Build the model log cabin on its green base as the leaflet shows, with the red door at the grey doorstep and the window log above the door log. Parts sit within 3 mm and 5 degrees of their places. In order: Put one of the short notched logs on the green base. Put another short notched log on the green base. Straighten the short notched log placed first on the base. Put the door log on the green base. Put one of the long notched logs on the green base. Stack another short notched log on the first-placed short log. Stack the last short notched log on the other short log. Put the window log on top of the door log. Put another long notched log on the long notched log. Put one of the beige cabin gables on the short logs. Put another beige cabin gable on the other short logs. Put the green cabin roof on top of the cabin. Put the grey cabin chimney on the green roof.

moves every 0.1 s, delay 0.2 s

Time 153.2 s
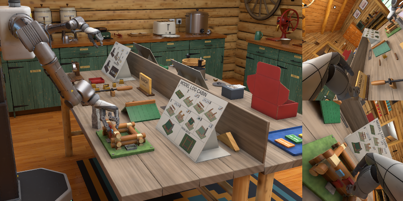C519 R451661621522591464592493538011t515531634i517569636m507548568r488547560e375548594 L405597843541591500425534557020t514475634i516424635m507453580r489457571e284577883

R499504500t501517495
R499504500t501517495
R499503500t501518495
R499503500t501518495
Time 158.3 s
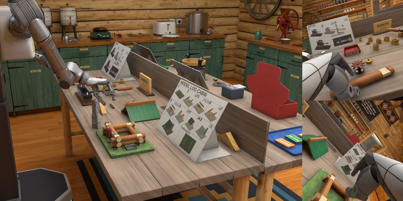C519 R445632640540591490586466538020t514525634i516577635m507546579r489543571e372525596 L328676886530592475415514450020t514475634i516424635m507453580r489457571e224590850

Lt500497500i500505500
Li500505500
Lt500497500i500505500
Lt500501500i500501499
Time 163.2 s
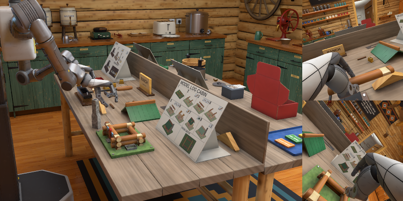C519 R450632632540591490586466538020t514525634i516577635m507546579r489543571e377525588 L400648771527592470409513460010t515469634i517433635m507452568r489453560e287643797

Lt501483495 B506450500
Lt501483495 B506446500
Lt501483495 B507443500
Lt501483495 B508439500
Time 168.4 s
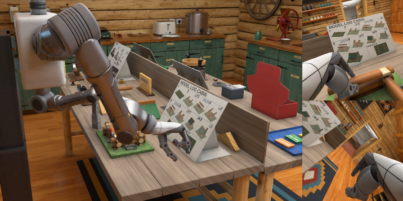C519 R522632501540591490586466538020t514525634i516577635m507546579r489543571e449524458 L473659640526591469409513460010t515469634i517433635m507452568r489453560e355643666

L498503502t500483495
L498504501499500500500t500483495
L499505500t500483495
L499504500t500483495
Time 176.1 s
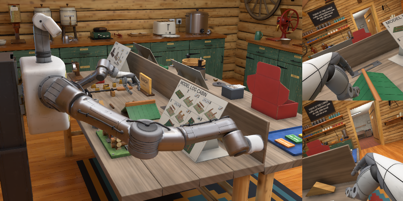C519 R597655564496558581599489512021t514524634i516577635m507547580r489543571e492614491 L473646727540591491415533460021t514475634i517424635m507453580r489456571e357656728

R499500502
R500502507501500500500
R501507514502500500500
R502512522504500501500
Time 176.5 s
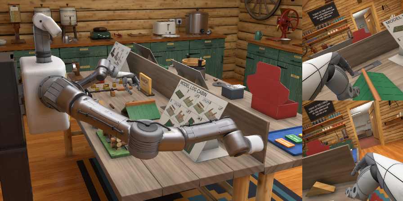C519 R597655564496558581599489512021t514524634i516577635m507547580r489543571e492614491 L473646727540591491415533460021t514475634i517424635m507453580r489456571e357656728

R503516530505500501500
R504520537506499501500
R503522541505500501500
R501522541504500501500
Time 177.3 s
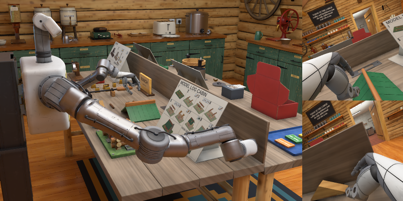C519 R599669589493549587599491513021t514524634i516577635m507547580r489543571e497629510 L474646727540591491415533460021t514475634i517424635m507453580r489456571e357656728

R497504512
R498502504
hold
R499499499
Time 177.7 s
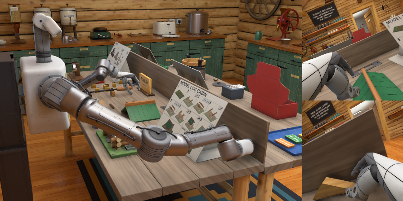C519 R598673598494548587599490512021t514524634i516577635m507547580r489543571e499630515 L473646727540591491415533460021t514475634i517424635m507453580r489456571e357656728

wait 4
R499498499
hold
hold
hold
R497501502
R496504506
R495507510501500500500
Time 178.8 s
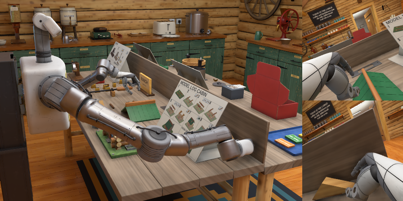C519 R598673598494548587599490512021t514524634i516577635m507547580r489543571e499630515 L473646727540591491415533460021t514475634i517424635m507453580r489456571e357656728

R495509512
R495509511
R496506508t500501500i500499500
R498502504t501504500i500496500
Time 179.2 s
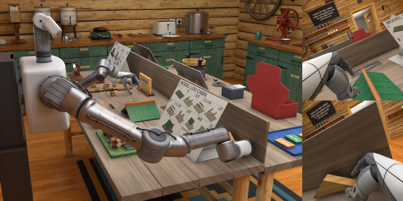C519 R597676602494548588599490512021t514524634i516577635m507547580r489543571e498632517 L473646727540591491415533460021t514475634i517424635m507453580r489456571e357656728

R500500502
Rt501504500i500495500
Rt501503500i500495500
Rt501503500i500495500
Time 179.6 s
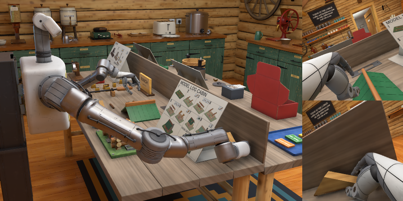C519 R597678604494548588599490512017t515527634i517575635m507547580r489543571e498634519 L473646727540591491415533460021t514475634i517424635m507453580r489456571e357656728

Rt501503500i500495500
Rt501503500i499500500
Ri500496499
R499498499t500508498i501491497m500500497r500501498
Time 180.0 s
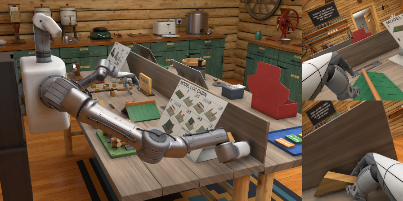C519 R597678604494548588599490512012t515530634i517571636m507547580r489543571e498634519 L473646727540591491415533460021t514475634i517424635m507453580r489456571e356656728

R499498496t501511497i502486496r500500497
R500497491t501512497m500500496r500500497
R501498485t501513497m500500497r500500497
R503498480t501513496m500500497r500500497
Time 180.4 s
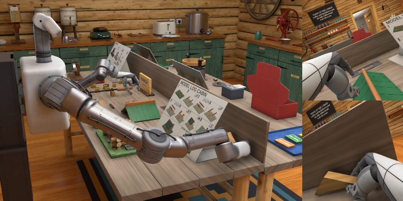C519 R597677604494548588599490512011t515531634i517569635m507547578r489544569e498634519 L473646727540591491415533460021t514475634i517424635m507453580r489456571e356656728

R503499475t501513496m500500497r500500497
R503499472t501513496m500500497r500501497
R504499470t501513497m500500497r500501497
R504498471t501513497m500500497r500501497e500498498
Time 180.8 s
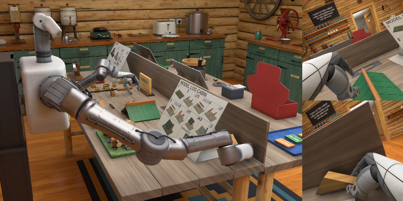C519 R598677596494548588599490512010t515531634i517568635m507547574r489544566e497634517 L473646727540591491415533460021t514475634i517424635m507453580r489456571e356656728

R504498471t501513497m500500497r500501497e500497498
R504498471t501513497m500501497e501497500
R503498473t501513496r500501498e501498501
R503499476t501513496r500501499e501497504
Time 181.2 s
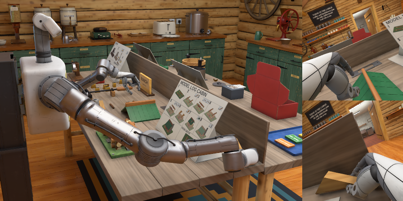C519 R600677584494548588599490512010t515531634i517568635m507547570r489545562e497634514 L473646727540591491415533460021t514475634i517424635m507453580r489456571e357656728

R502499482t501513496m500501499e502497505
R501498489t501513497e501497505
R499498495t501513497e502497504
R499498498t501513497
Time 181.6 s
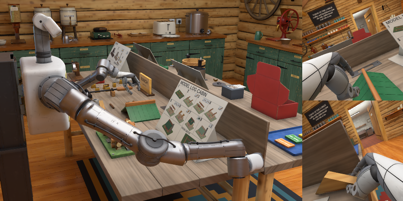C519 R602677574494547588599490512011t515531634i516568635m507548568r489546560e497633514 L473646727540591491415533460021t514475634i517424635m507453580r489456571e357656728

Rt501513496
Rt501513496
Rt501513496
R498498500t500513497
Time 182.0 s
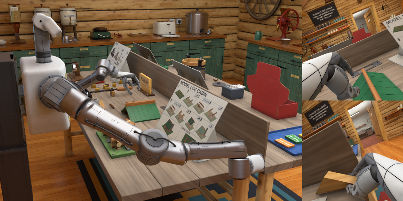C519 R602677573494548588599490512011t515531634i516568635m507549567r489546560e497633514 L473646727540591491415533460021t514475634i517424635m507453580r489456571e357656728

Rt500506499i501494499
R498499500t500500501i500499500
Rt500499500i500501500
hold
R499497500t500500499i500501500
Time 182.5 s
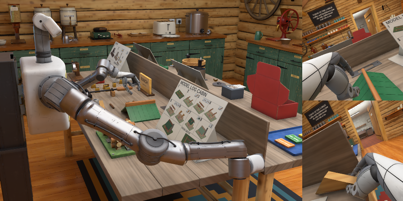C519 R602677573494548588599490512012t515530634i516569635m507549567r489546560e497633514 L473646727540591491415533460021t514475634i517424635m507453580r489456571e357656728

R499496499t500499500i500501500
R499492499499500500500t499495500i500505500m500500501
R498486501496500499500i500506500m500500502r500498505
R497479504492499499500m500498508
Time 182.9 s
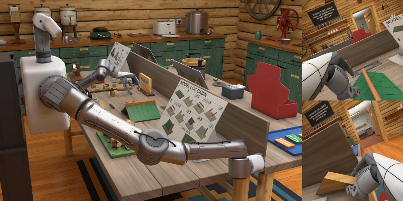C519 R602677573494548588599490512015t515529634i516571635m507549567r489546560e497633514 L473646727540591491415533460021t514475634i517424635m507453580r489456571e357656728

R496472507489497499500t500499500m500499509r500499506
R495472513485496499500i500501500m500498508r500499506
R494478517483495498500m500500502r500499506
R493484520482495498500m500500502
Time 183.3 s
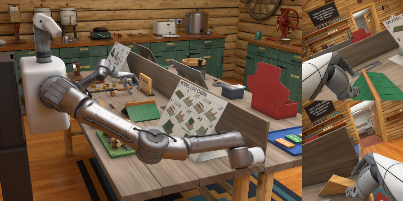C519 R602670574493556583598491515021t514524634i516576635m507547574r489544565e497627508 L473646727540591491415533460021t514475634i517424635m507453580r489456571e357656728

R493487521482495498500m500500502
R493487520482496497500
R493488519483496497500m500500502e509473510
R494490516486497497500
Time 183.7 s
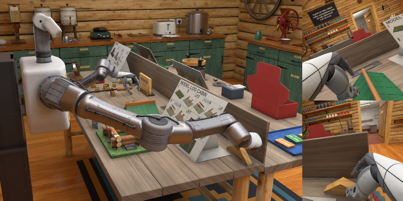C519 R600664581489575566597493524021t514524634i516577635m507547578r489543571e501614506 L473646727540591491415533460021t514475634i517424635m507453580r489456571e357656728

R495493511490497498500
R496496506495498499500
R498498503
hold
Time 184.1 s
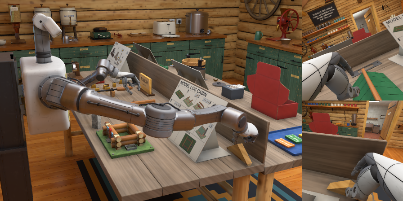C519 R598661587490586550596495529021t514524634i516577635m507547580r489543571e503605509 L473646727540591491415533460021t514475634i517424635m507453580r489456571e357656728

hold
hold
R498503499
R498508499499500500500
R499515500
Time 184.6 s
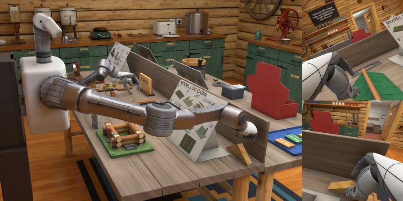C519 R597660588489587548595495530021t514524634i516577635m507547580r489543571e504605509 L473646727540591491415533460021t514475634i517424635m507453580r489456571e357656728

R499518501t501502500i500499500
R499517500500499499500t501505500i500495500
R499512500t501505500
R499505500t501505500i500495500
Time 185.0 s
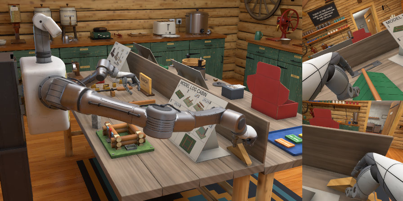C519 R597666588489588547595495530021t514525634i516577635m507547580r489543571e504607511 L473646727540591491415533460021t514475634i517424635m507453580r489456571e357656728

Rt501504500i500495500
Rt501504500i500495500
Rt501504500i500495500
Rt500504499i500495499
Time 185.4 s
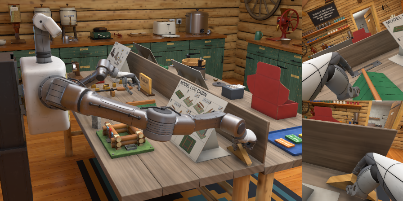C519 R597669588489588547595495531012t515531634i517571636m507547580r489543571e504610512 L473646727540591491415533460021t514475634i517424635m507453580r489456571e357656728

Rt501512496i502488496m500500497r500501498
R499498499t502519494i503480493r500500497
R499491499t502521493i503480493m500500496r500500497
R498481499t502522493i503480493m500500497r500500497
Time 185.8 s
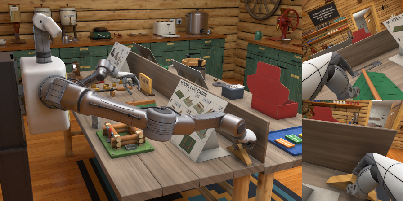C519 R597669588489588547595495531010t515532634i517569635m507547579r489544570e504610511 L473646727540591491415533460021t514475634i517424635m507453580r489456571e357656728

R497466496500502500500t502522493m500500497r500500497e499480492
R494457492500505501500t502521493m500500497r500500497
R490461482500511501500t502521493m500500497r500501497
R485474474500517500500t502521493m500500497r500501497
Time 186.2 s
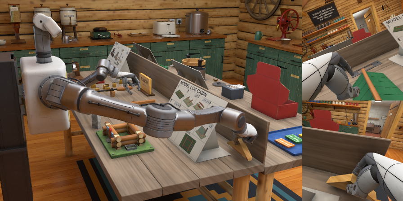C519 R597663587490588547595495530009t516532634i516568635m507547575r489544567e503605509 L474646727540591491415533460021t514475634i517424635m507453580r489456571e357656728

R482488469500520500500t501521493m500500497r500501497
R481497468500520500500t501521493m500500497r500501497
R482500469501519500500t501521493m500500497
R483501470501519500500t501521493m500501498r500501498
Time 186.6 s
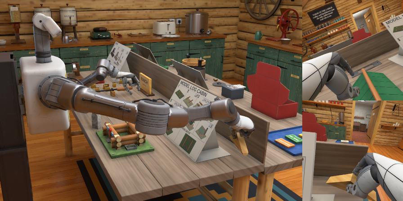C519 R593651578500588548599495509009t516533634i516568635m507547571r489545563e497598496 L473646727540591491415533460021t514475634i517424635m507453580r489456571e357656728

R482500470500520500500t501521493r500501499
R482500469500520501500t501521493m500502499
R482501469500520501500t501521493
R483501469500520501500t501521493
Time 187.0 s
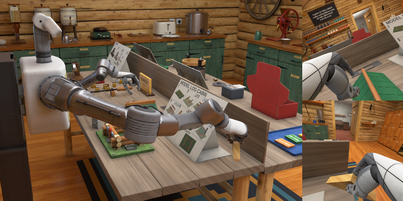C519 R586651564516588545597494478009t516533634i516568635m507548568r489546560e490599485 L473646727540591491415533460021t514475634i517424635m507453580r489456571e357656728

R483501469500520500500t501521493
R483501469499520500500t501521493
R483501470499520501500t501521493e492495492
R483501470499521501500t501521493e494495494
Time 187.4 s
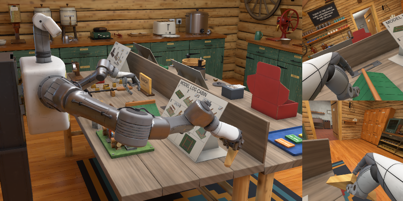C519 R579651551528587540587495451010t516533634i516568635m507549568r489546560e483598478 L473646727540591491415533460021t514475634i517424635m507453580r489456571e357656728

R483502469500521501500t501521493e494497494
R483502469500521501500t501521493e495496495
R483500470499520501500t501521493e496496496
R483501470499520501500t501521493
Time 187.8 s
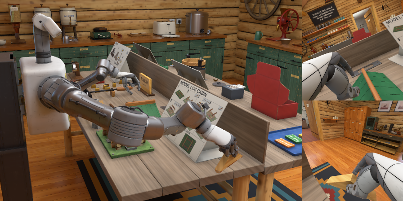C519 R573652538538587531569495428010t516533634i516568635m507549568r489546560e479596474 L473646727540591491415533460021t514475634i517424635m507453580r489456571e357657728

R484501471499519501500t501521493
R486501474499518501500t501521493
R489501480499514501500t501521493
R492501486499510501500t501521493
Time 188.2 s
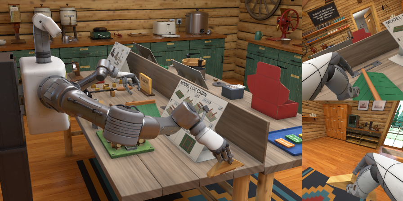C519 R567652526545587519548495412010t516533634i516568635m507549568r489546560e477594471 L473646727540591491415533460021t514475634i517424635m507453580r489456571e357656728

R495500493t501521493
R497500497500502501500t501521493
Rt501521493
R499499500t501521493
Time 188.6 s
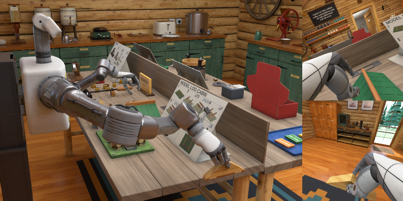C519 R565652520546588513537495407010t516533634i516568635m507549568r489546560e476594471 L473646727540591491415533460021t514475634i517424635m507453580r489456571e357656728

Rt501521493
Rt501521493
R499497500t501521493 L499498500
R499492500t500521493e502493501 L499492500e501493500
R499485500t500521493e502486501 L499485500e501485499
R499477500t500521493e501479501 L499478500e501478499
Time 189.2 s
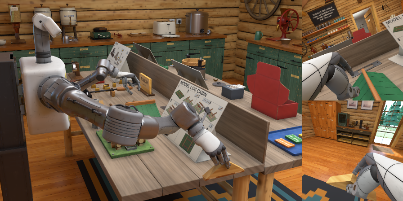C519 R565652520546588513537495407010t516533634i516568635m507549568r489546560e476594471 L473646727540591491415533460021t514475634i517424635m507453580r489456571e357656728

R498473500t500521493e501477501 L498474500e502475501
R499470500t500521493e501475501 L499470500e503474503
R499473500t500521493e501477501 L499472500e503475502
R499474500t500521493e501478501 L499475500e502476501
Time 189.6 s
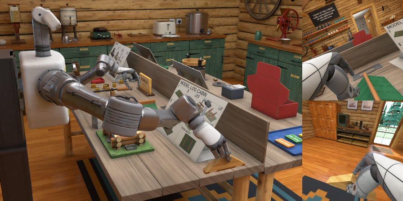C519 R565644520546588513537495407010t516533634i516568635m507549568r489546560e476586471 L473638727540591491415533460021t514475634i517424635m507453580r489456571e357648728

R499477500t500521493e501479501 L499478500e501478500
R499476500t500521493e501479501 L499477500e501478500
R499476500t500521493e502479501 L499477500e501478500
R499476500t500521493e501479501 L498477500e501478500
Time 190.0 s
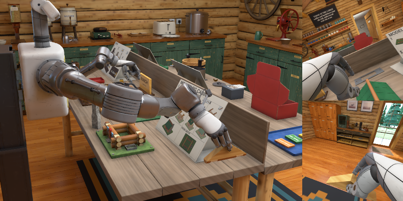C519 R565634520546588513537495407010t516533634i516568635m507549568r489546560e476576471 L474627727540591491415533460021t514475634i517424635m507453580r489456571e357638729

R499478500t500521493e501480501 L498478500e501479500
R499480500t500521493e502481501 L499480500e501480499
R498485500t500521493e502483502 L499485500e499483497
R498492500t500521493 Le499491497
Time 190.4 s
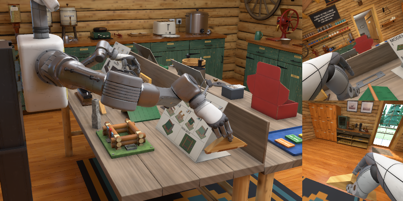C519 R565625520546588513537495407010t516533634i516568635m507549568r489546560e476567471 L473618727540591491415533460021t514475634i517424635m507453580r489456571e357629729

Rt500521493
R499499500t500521493
Rt500521493
Rt500521493i504479493 L499498500
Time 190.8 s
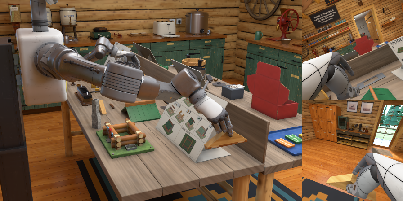C519 R565621520546588513537495407010t516533634i516568635m507549568r489546560e476562471 L473615727540591491415533460021t514475634i517424635m507453580r489456571e357625728

Rt500521493
Rt499521493 B499503500
Rt500521493 B497508500
Rt500521493 B495515500
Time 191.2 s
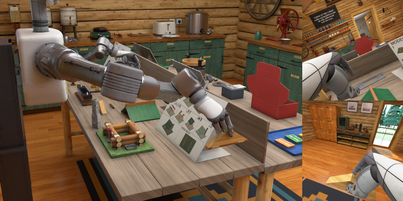C519 R565621520546588513537495407010t516533634i518568635m507549568r489546560e476562471 L474615727540591491415533460021t514475634i517424635m507453580r489456571e357625728

Rt500521493 B492522500
Rt500521493 B490529500
Rt500521493 B488535500
Rt500521493 B486541500
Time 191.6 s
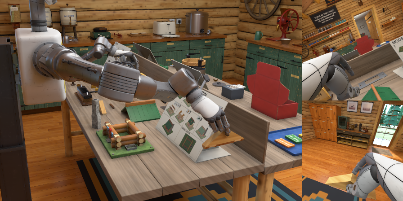C519 R561621524546588514537495407010t516533634i518568635m507549568r489546560e472562475 L470614731540591491415533460021t514475634i517424635m507453580r489456571e353625733

Rt500521493 B484547499
Rt501521493 B482552499
Rt501521493 B481557500
Rt501521493 B479561500
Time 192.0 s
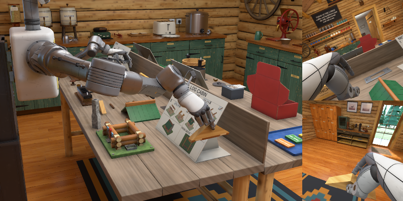C519 R550621537546588513537495407010t516533634i518568635m507549568r489546560e461562488 L459614744540591491415533460021t514475634i517424635m507453580r489456571e341625745

Rt501521493 B478564500
Rt501521493 B477567499
Rt501521493 B476570500
Rt501521493 B475572499
